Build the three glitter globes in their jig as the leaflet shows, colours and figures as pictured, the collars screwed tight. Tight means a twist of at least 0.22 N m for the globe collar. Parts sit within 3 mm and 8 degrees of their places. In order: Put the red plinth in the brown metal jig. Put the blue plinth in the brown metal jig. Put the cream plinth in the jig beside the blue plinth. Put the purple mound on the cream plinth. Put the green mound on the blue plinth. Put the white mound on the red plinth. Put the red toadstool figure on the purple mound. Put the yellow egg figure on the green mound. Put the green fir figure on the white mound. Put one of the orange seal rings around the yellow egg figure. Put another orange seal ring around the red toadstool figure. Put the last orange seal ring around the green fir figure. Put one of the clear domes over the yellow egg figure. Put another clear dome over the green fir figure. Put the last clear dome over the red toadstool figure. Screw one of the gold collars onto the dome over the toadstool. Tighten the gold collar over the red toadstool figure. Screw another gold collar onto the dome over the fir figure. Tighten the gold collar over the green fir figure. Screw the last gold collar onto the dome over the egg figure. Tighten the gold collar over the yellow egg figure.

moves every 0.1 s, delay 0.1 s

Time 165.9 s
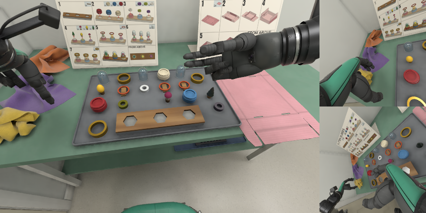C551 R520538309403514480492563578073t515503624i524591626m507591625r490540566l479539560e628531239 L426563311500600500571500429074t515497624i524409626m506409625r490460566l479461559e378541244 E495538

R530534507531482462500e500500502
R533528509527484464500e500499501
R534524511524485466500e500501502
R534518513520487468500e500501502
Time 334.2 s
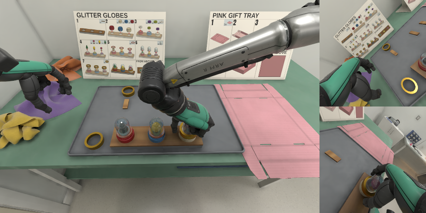C548 R522588306500600501598500518069t515505624i524589626m506589625r490540566l478539560e571505287 L430565313500600499485499401055t515489624i524418626m506419625r490460566l479461560e372533225 E500535

R500499499500443500500e536494484
R500499499500443500500
R501499500500442500500
R501500500500442500500
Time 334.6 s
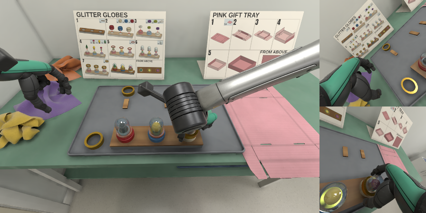C548 R522588306499600500554500584069t515505625i524589626m506589625r490540566l478539560e585502280 L430565313500600499485499401055t515489624i524418626m506419625r490460566l479461560e372533225 E500535

R501500499500442501500e559522463
R501499500500445501500e557533462
R502500500500448501500
R501500501500452501500e533524470
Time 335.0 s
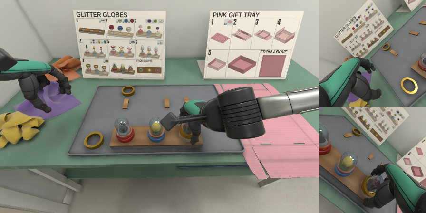C548 R522587306500600500477500597069t515505625i524589626m506589625r490540566l478539560e607508267 L430565313500600500485499401055t515489624i524418626m506419625r490460566l479461560e372533225 E500535

R500499502500456501500e523524479
R500499502500467502500
R500499502500483502500
hold
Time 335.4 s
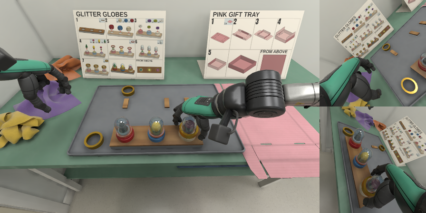C548 R523587306500600500425500567069t515505625i524589626m506589625r490540566l478539560e617517258 L430564313500600499485499401055t515489624i524418626m506419625r490460566l479461560e372533225 E500535

hold
hold
Rt500505500i500496500m500494500
Rt500511500i500491500m500489500
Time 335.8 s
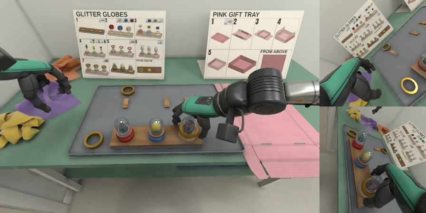C548 R522587306499600500423499563069t515505625i524589626m506588625r490540566l478539560e617517258 L430564313500600500485499401055t515489624i524418626m506419625r490460566l479461560e372533225 E500535

Rt500511500i500490500m500488500
Rt500511500i500490500m500489500
Rt500499500i500501500m500499500
Rt501507499i499499499m500497498r500500499l501500499
Rt501515498i499496499m500494498r500500497l501500497
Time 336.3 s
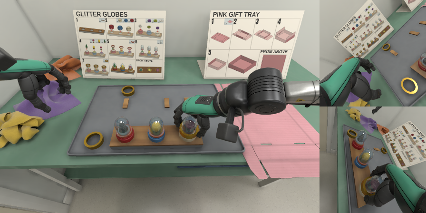C548 R522587306499600500423499563052t515512625i524580626m506579626r490540566l478539560e617517258 L430564313500600499485499401055t515489624i524418626m506419625r490460566l479461560e372533225 E500535

Rt501519497i499492499m500491497
R501500499499508499500r500500497
R501500499499523499500t501519497i499490499m500488498r500500497l500500498
R500500499500538500500l500500498e493504513
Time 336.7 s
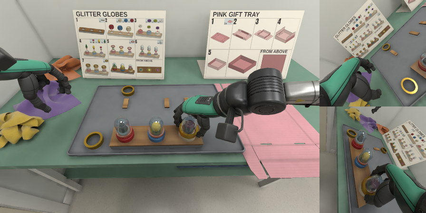C548 R523587306499600500425500566050t515514624i523580625m506579625r490540563l479540557e617517258 L430564313500600499485499401055t515489624i524418626m506419625r490460566l479461560e372533225 E500535

R500500499501549500500r500500497l500500498
R500500499500555500500r500500497l501501498
R500501500500557500500
R499501500500558499500r500501498l500501498
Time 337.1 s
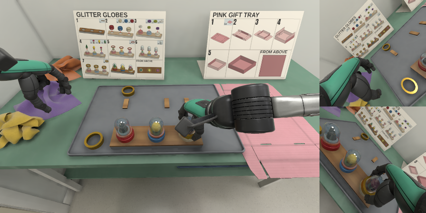C548 R523587306499600500478500598050t515515624i524580625m507579625r490540560l479540554e611517266 L430565313500600500485499401055t515489624i524418626m506419625r490460566l479461560e372533225 E500535

R500500500500558499500e443488542
R500500499500557499500
R500501499500557499500r499501499l500501498e448491526
R499501500499557499500e448480517 Le501497499
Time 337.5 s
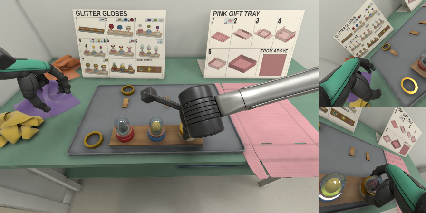C548 R523586306498600501555500584050t515514624i523579625m507578625r491541558l479541552e591513282 L430564313500600499485499401055t515489624i524418626m506419625r490460566l479461560e372533225 E500535

R500500500499557499500e450471508
R500500500500557499500r500501499e462484506
R500500500500558500500
R500501500499558500500
